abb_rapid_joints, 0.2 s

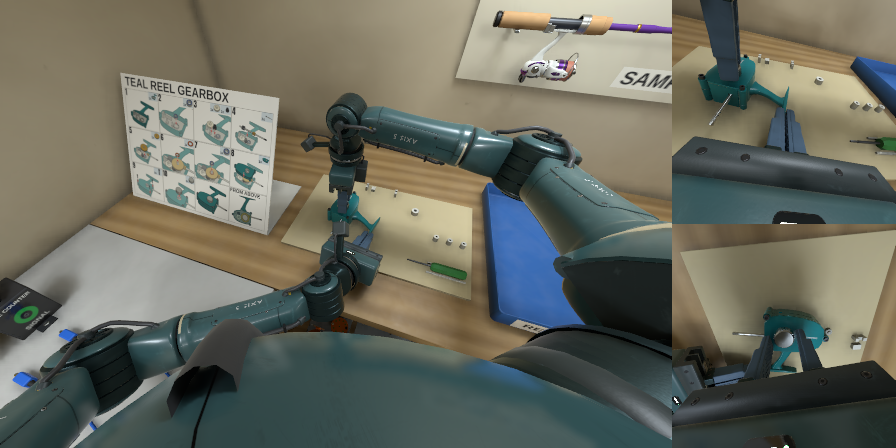R joints 71 39 -73 89 -105 94 -10, 507 -197 61, 0 0 -100, 85 -53 0, 33. L joints 47 4 -92 95 -16 -48 -109, 412 -215 29, 64 -69 -34, -74 -68 0, 2. Torso joints 354. Base. Head -20 49. Camera 103 -27 479, 62 -23 -75, -35 -94 0
T_ROB_R: MoveAbsJ [71.1,38.6,-73.4,89.1,-104.6,94.1,-10.4], vmax, fine, tool0;
T_ROB_R: g_MoveTo 33.1;
T_ROB_L: MoveAbsJ [46.7,3.7,-91.7,94.9,-16.5,-47.9,-108.5], vmax, fine, tool0;
T_ROB_L: g_MoveTo 1.8;
Set_torso [353.9];
Set_base [0.0,0.0,0.0];
Set_head [-20.3,48.6];

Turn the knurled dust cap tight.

T_ROB_R: MoveAbsJ [72.5,38.8,-75.4,89.0,-103.4,93.2,-39.1], vmax, fine, tool0;
T_ROB_L: MoveAbsJ [46.8,3.7,-91.7,94.9,-16.5,-47.8,-108.6], vmax, fine, tool0;
T_ROB_L: g_MoveTo 2.9;
Set_base [0.0,-0.1,0.0];
